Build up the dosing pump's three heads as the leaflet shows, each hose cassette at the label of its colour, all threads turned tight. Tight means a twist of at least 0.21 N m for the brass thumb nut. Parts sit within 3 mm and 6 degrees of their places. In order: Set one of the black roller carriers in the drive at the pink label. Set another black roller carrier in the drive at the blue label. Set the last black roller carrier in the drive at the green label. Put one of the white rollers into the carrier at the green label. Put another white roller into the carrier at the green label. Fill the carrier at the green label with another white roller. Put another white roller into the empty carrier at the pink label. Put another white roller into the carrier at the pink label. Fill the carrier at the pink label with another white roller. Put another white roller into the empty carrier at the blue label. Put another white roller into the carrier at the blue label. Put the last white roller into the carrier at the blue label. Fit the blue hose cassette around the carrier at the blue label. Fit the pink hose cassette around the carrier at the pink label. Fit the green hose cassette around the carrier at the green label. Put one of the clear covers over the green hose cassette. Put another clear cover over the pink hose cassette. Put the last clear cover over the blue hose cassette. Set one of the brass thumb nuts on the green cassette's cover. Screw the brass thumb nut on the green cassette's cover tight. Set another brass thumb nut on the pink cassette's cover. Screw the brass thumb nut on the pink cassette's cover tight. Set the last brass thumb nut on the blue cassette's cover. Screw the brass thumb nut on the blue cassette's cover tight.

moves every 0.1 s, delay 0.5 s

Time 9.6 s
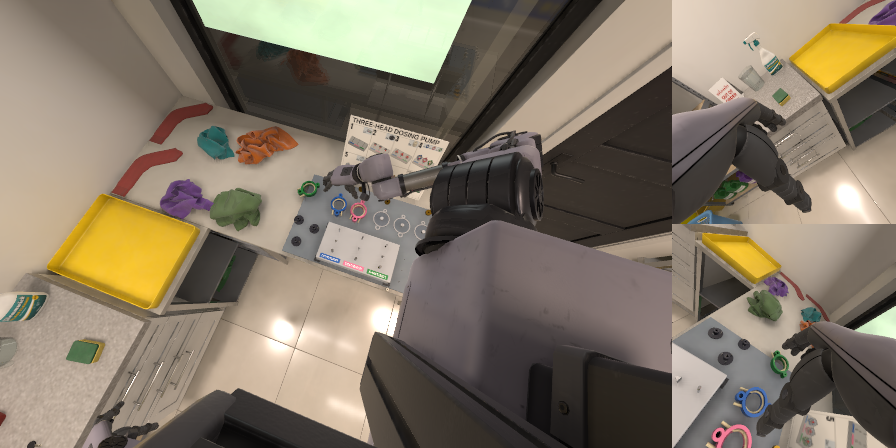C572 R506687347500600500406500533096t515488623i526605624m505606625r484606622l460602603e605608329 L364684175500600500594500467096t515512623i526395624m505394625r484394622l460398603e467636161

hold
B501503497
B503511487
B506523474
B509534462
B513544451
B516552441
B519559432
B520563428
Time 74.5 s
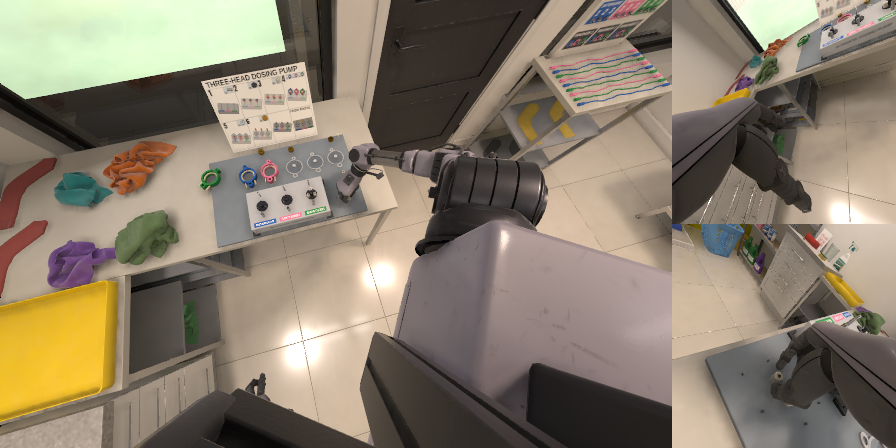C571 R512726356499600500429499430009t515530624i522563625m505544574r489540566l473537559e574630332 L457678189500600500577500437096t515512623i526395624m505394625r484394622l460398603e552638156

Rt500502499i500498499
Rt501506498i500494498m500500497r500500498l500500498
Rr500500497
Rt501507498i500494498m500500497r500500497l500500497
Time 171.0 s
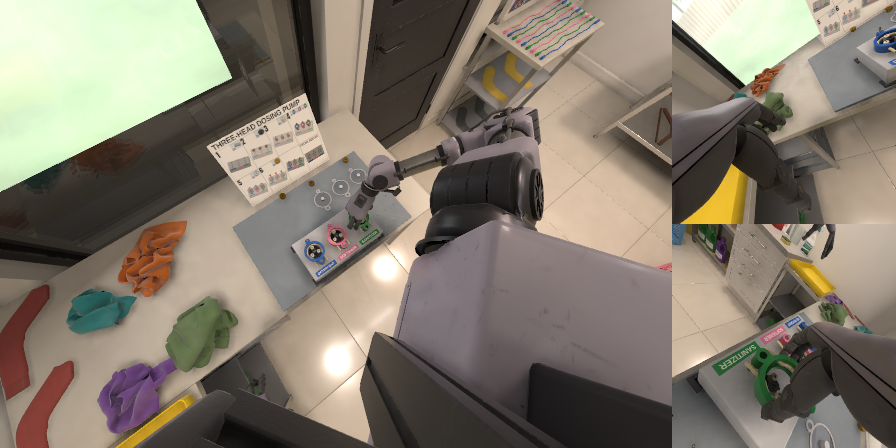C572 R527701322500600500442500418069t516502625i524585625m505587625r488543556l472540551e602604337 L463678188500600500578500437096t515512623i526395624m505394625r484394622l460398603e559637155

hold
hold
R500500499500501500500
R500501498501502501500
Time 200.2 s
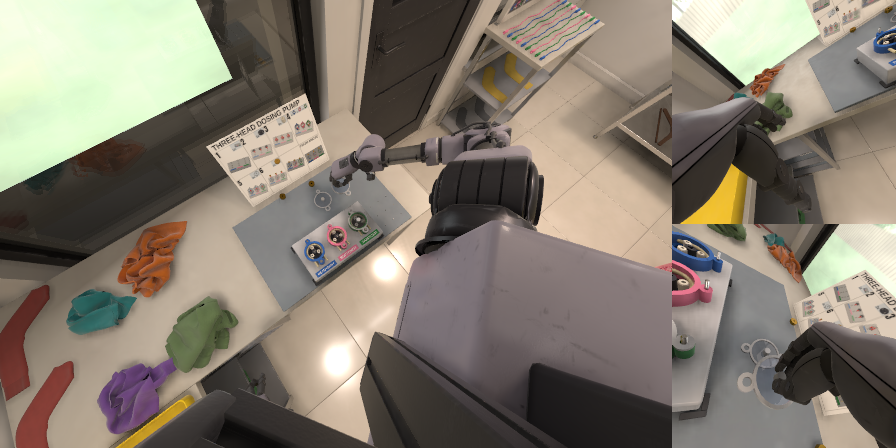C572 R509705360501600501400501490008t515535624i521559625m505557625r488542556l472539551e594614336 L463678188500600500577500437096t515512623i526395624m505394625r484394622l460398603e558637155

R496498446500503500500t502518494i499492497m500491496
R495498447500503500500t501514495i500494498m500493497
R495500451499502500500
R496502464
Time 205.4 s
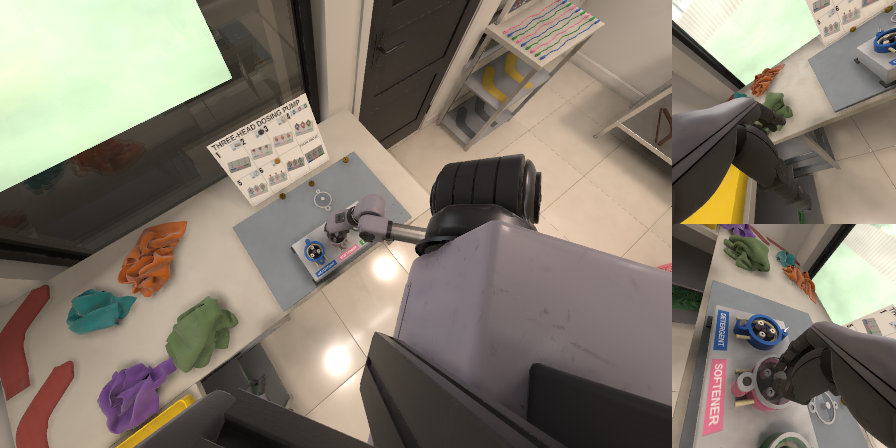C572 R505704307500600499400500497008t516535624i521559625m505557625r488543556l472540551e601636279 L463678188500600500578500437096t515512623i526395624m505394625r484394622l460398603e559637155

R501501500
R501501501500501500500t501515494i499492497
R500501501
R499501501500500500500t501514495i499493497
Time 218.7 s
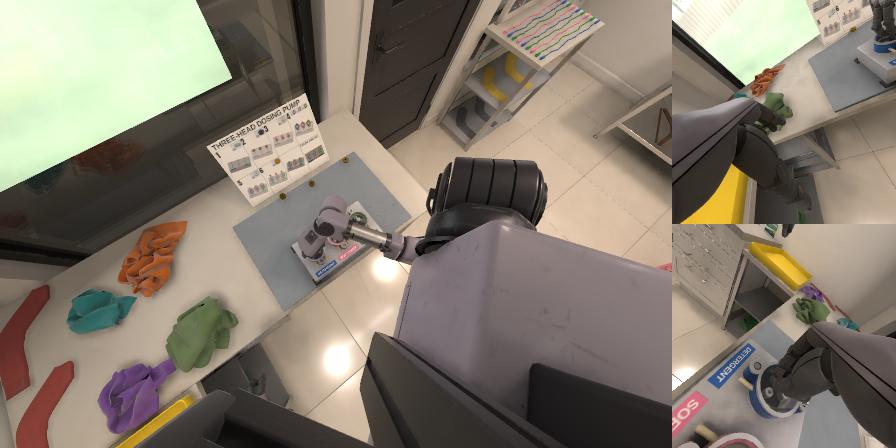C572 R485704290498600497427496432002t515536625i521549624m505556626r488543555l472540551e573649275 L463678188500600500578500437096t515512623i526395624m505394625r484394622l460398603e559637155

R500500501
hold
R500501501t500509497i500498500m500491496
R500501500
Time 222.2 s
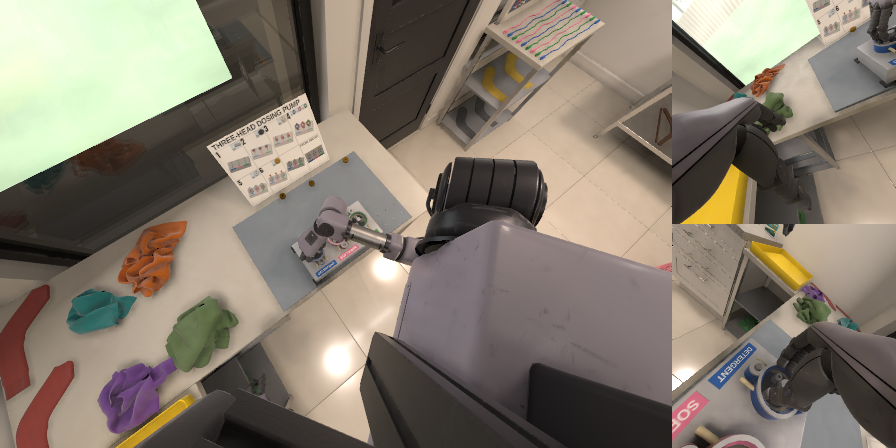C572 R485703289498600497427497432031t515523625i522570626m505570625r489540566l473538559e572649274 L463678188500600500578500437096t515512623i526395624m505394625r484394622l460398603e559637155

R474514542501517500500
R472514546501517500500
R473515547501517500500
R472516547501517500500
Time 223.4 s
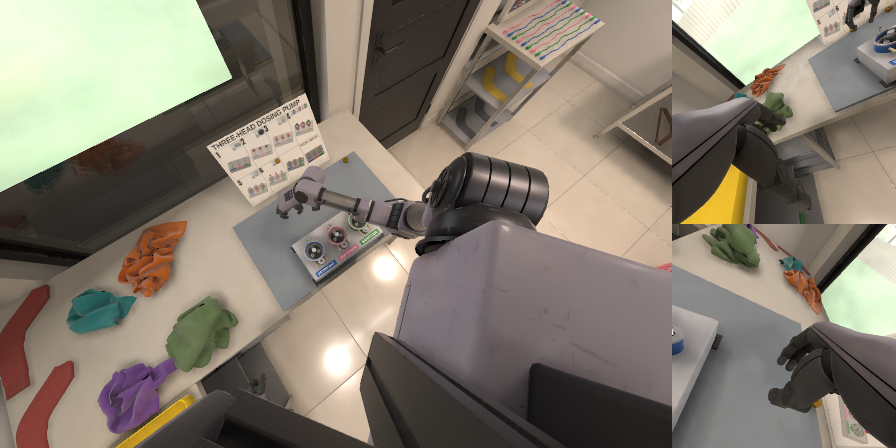C572 R459713333500600498402499478036t515522625i523572626m505572625r489540566l473538559e550649303 L463678188500600500578500437096t515512623i526395624m505394625r484394622l460398603e559637155

R490511516
R495507509
hold
hold
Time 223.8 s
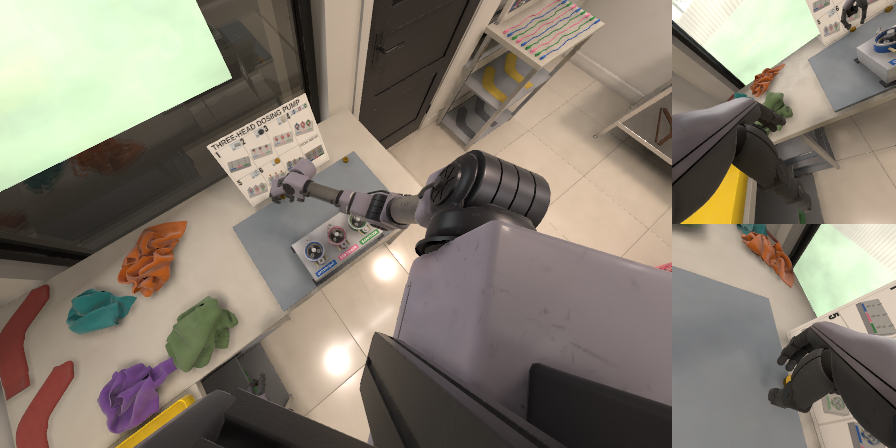C572 R449718350500600499400500503036t515522625i523573626m505572625r489540566l473538559e536646308 L463678188500600500578500437096t515512623i526395624m505394625r484394622l460398603e559637155

R501501499
hold
hold
R501505499
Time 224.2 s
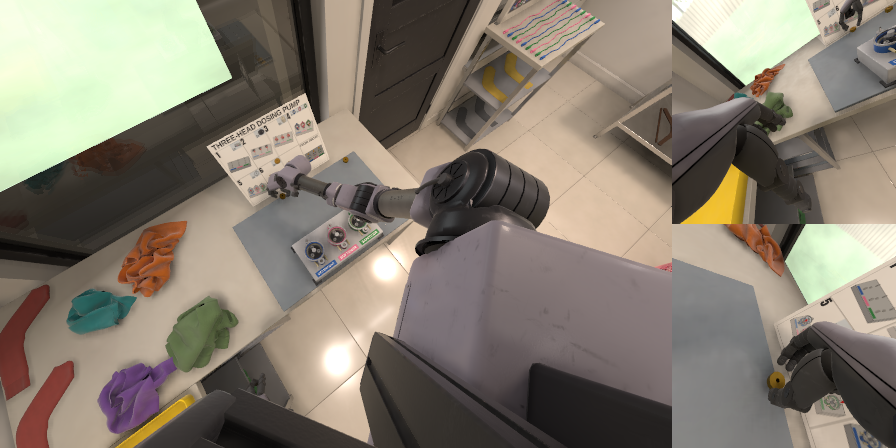C572 R444722357500600500400500507036t515522625i523573626m505572625r489540566l473538559e526642312 L463678188500600500578500437096t515512623i526395624m505394625r484394622l460398603e559637155

R501510499t500503500i500497500m500498500
R501510499t500507500i499494500m500495500
R500507500i499494500m500495500
Rt500506500i499494500m500495500
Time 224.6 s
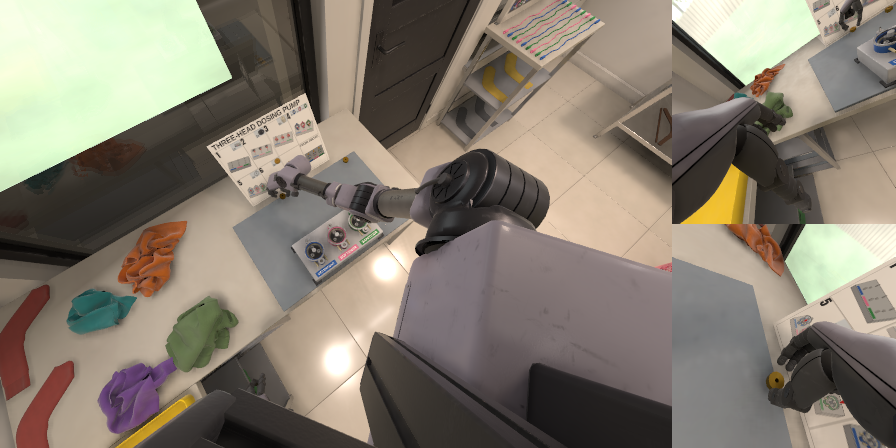C572 R444722357500600500400500507036t515522625i523573626m505572625r489540566l473538559e527642311 L463678188500600500578500437096t515512623i526395624m505394625r484394622l460398603e559637155

Rt500505500i499494500m500495500
Rt500500499i500498500m500495500
Rt501507498i500496499m500498499
Rt501514496i500494498m500496498r500500497l500500498
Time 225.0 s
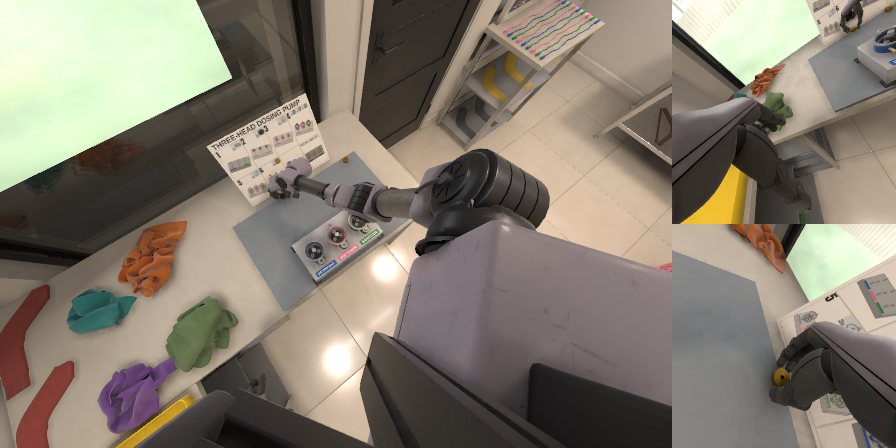C572 R445726357500600500400500507028t515526625i522568626m505569625r489540566l473538559e525642311 L463678188500600500578500437096t515512623i526395624m505394625r484394622l460398603e559637155

R500501500t502520494i499492497m500494497
Rt501518495m500493497r500500497l500500497
Ri499490497m500492497r500500497
Rl500500498
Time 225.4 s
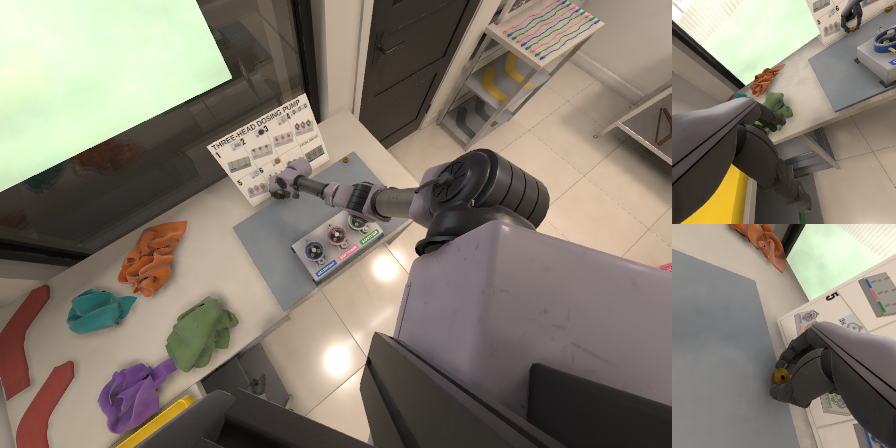C572 R444726357500600500400500507023t515527625i522564626m505565626r489540566l473538559e524642312 L463678188500600500578500437096t515512623i526395624m505394625r484394622l460398603e559637155

Rr500500497l500500498
hold
Rr500501497l500501498
R501499499
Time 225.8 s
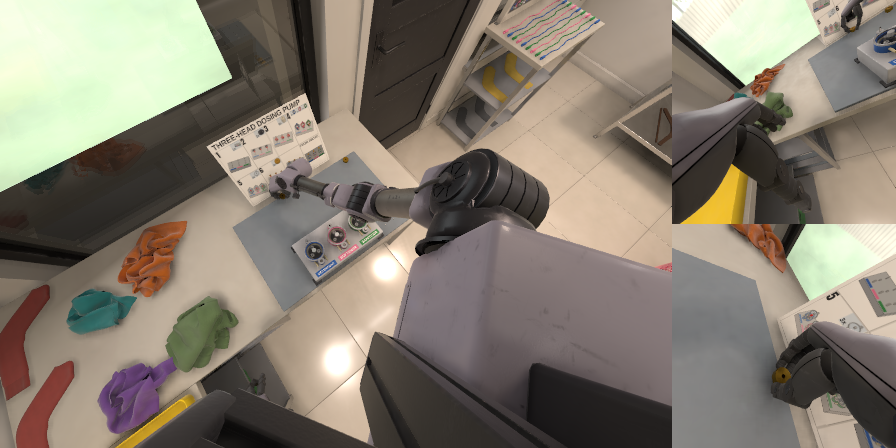C572 R445726357500600500400500507020t515530624i522564625m505565625r489540563l473538557e524642312 L463678188500600500578500437096t515512623i526395624m505394625r484394622l460398603e559637155

R504492498t502517495r500501498l500501498
R509485497
R515484496500495500500
R520487494500488500500r500501499l500501499
R527488492500477500500
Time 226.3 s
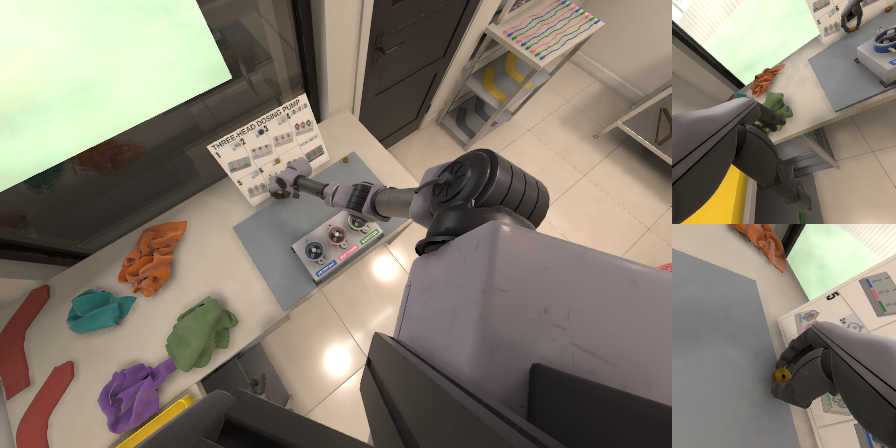C572 R444726357500600500400500507020t515530624i522564625m505565625r488541559l473538554e524642312 L463678188500600500578500437096t515512623i526395624m505394625r484394622l460398603e559637155

R534487489500468500500
R543485486499463500500
R549483484499462500500
R552483483499461500500
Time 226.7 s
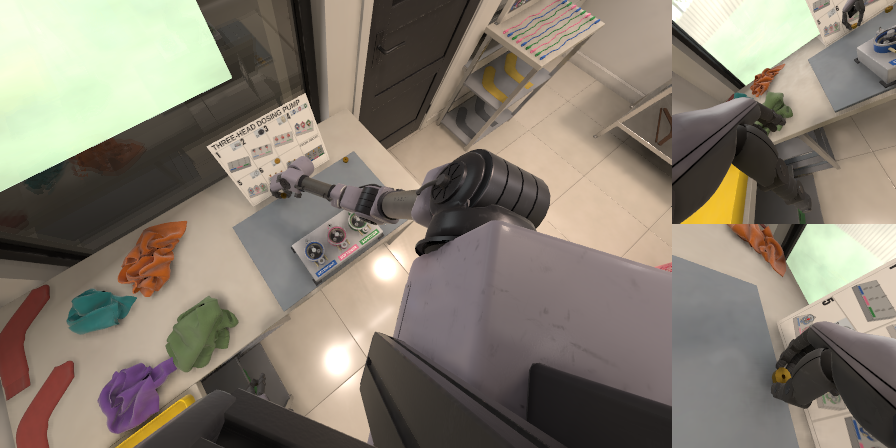C572 R448722356500600500400500504020t515530624i522564625m505565625r488542557l473539552e532644311 L463678188500600500578500437096t515512623i526395624m505394625r484394622l460398603e559637155

R552483483499461500500
R551483483499461500500
R552482483499461499500
R552482483499461499500
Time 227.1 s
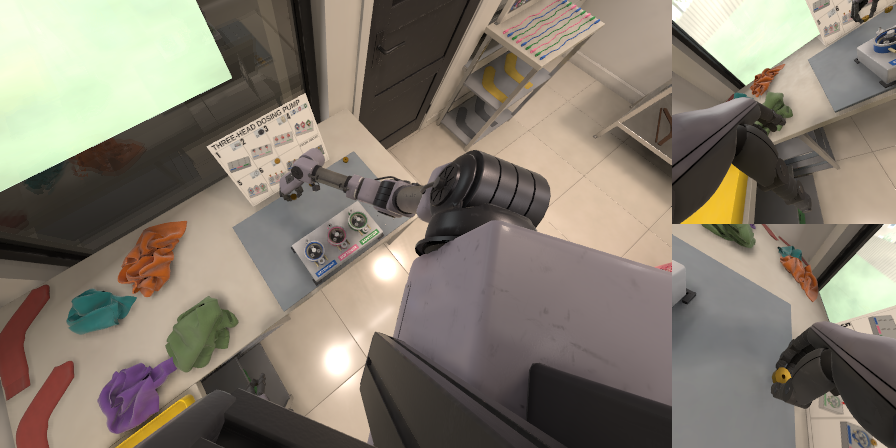C572 R462716351500600501406501465020t515530624i522564625m505565625r488542556l472540551e546644317 L463678188500600500577500437096t515512623i526395624m505394625r484394622l460398603e558637155

R551483484498462499500
R549484485499462499500
R546485485499462499500
R536489488499467499500
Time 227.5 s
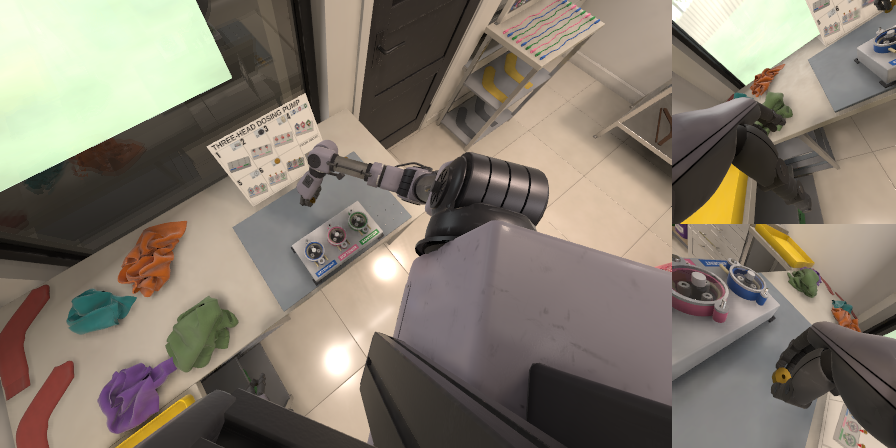C572 R483709344499600501439501421020t515530624i522564625m505565625r488542556l472540551e561639324 L463678188500600500577500437096t515512623i526395624m505394625r484394622l460398603e558637155

R527493491499474499500
R521496494499484500500
R517499495
R511501497
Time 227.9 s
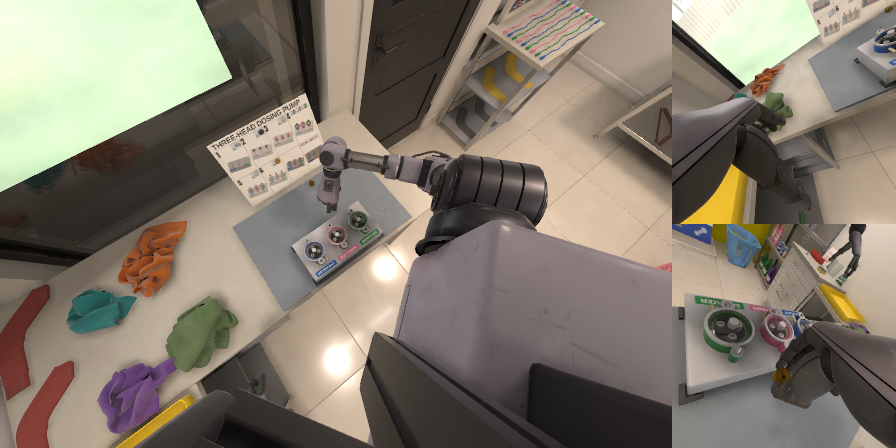C572 R504702337500600501489501401020t515530624i522564625m505565625r488542556l472540551e573633329 L463678188500600500577500437096t515512623i526395624m505394625r484394622l460398603e558637155

hold
hold
hold
hold
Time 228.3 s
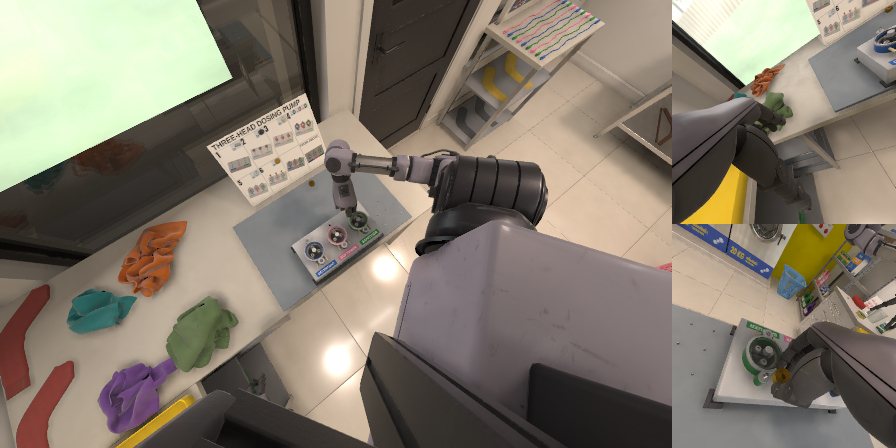C572 R516698333499600500527500404020t515530624i522564625m505565625r488542556l472540551e579631329 L463678188500600500578500437096t515512623i526395624m505394625r484394622l460398603e559637155

R500502501
R500505501
R500507501
R500507501
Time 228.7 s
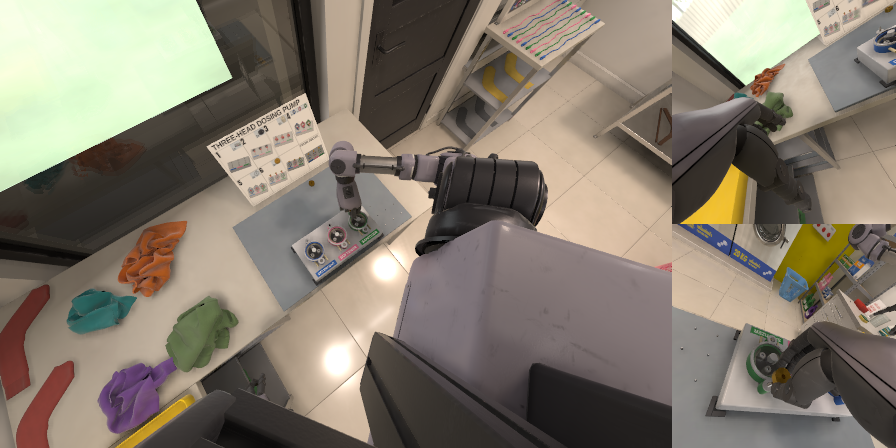C572 R519699332500600500527500404020t515530624i522564625m505565625r488542556l472540551e582629329 L463678188500600500578500437096t515512623i526395624m505394625r484394622l460398603e559637155

R500508501
R500509501
R500508500
R501508500t503517495i499491497m500491496
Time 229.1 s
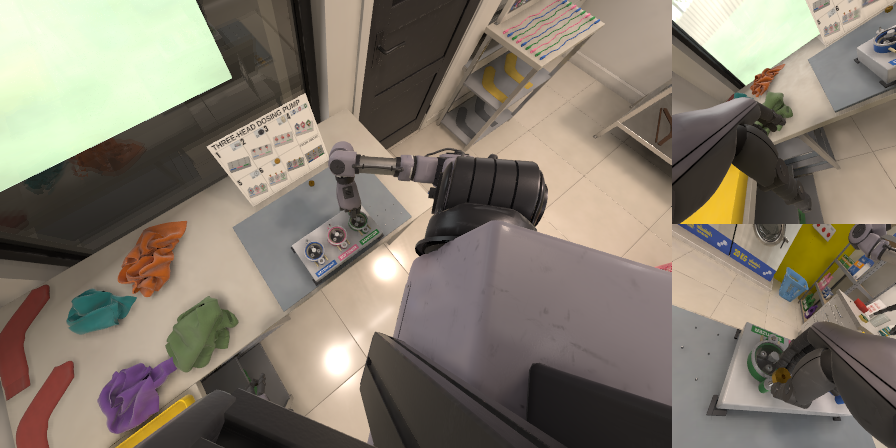C572 R519700332500600500527500404020t515530624i522564625m505565625r488542556l472540551e581630329 L463678188500600500578500437096t515512623i526395624m505394625r484394622l460398603e559637155

R501507500
hold
Rt501516495i499493498m500493497
Rt501518494m500493498
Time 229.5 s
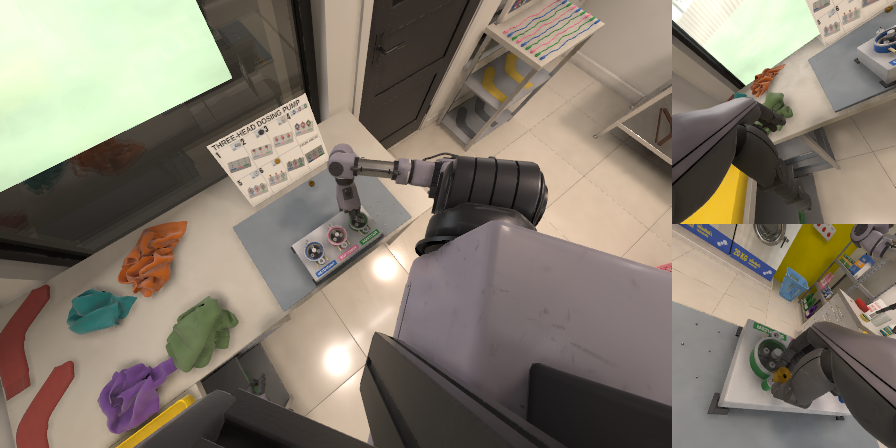C572 R519703333500600499527500404019t515530624i522563625m505565625r488542556l472540551e580632326 L463678188500600500578500437096t515512623i526395624m505394625r484394622l460398603e559637155

hold
Rt500518494
R499499500501504500500t501522493i499490497m500491497
R499499499501523500500t502531488i499486495m500487495
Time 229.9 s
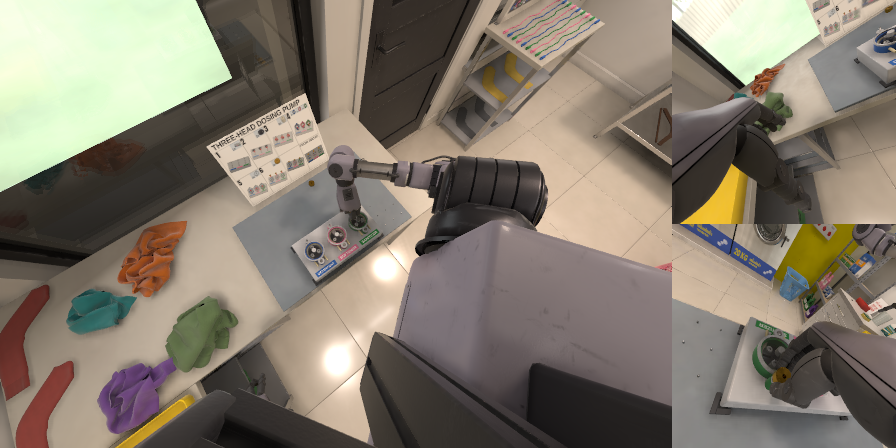C572 R519705333500600500527500404019t517529624i522563625m505564624r488542556l472540551e579633325 L463678188500600500578500437096t515512623i526395624m505394625r484394622l460398603e559637155

R500499499500544500500t502532487i499485495m500486495
R500499499500556500500t502533486i499485495
R499499499500558500500m500486494
R499499499500558501500
R500500499500559501500
R500500499500554501500
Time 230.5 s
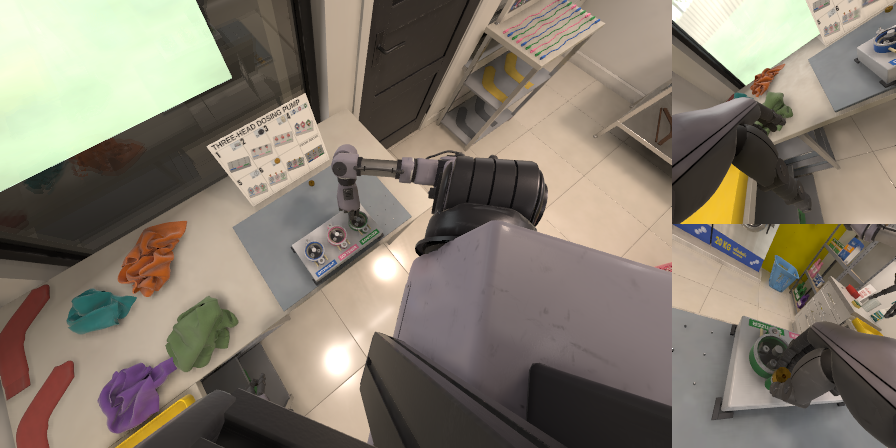C572 R519705333500600501507501400018t516530624i522562625m505563624r488542556l472540551e582631327 L463678188500600500577500437096t515512623i526395624m505394625r484394622l460398603e558637155

R499500499500549501500
R499499499501547500500
R499499499501547500500
R499499500501547500500
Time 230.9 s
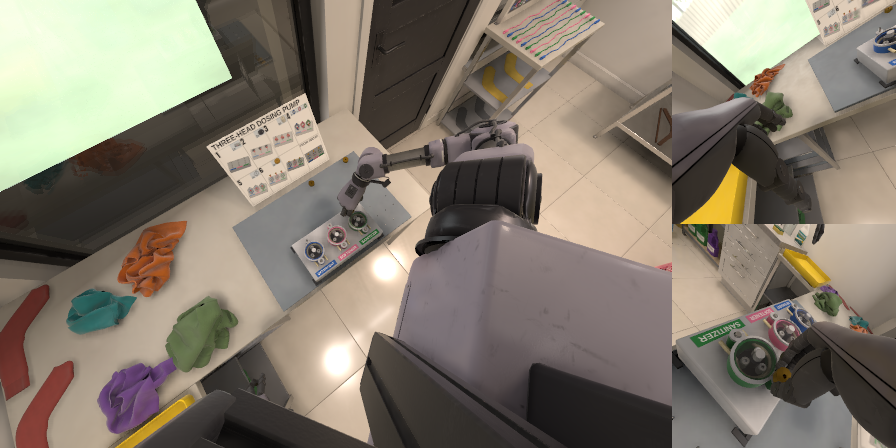C572 R519705332501600500431501428018t515530624i522562625m505564624r488542556l472540551e597612336 L463678188500600500577500437096t515512623i526395624m505394625r484394622l460398603e558637155

R499499500501551500500
R499500500502556499500
R499500500502559499500
R499499501501559499500
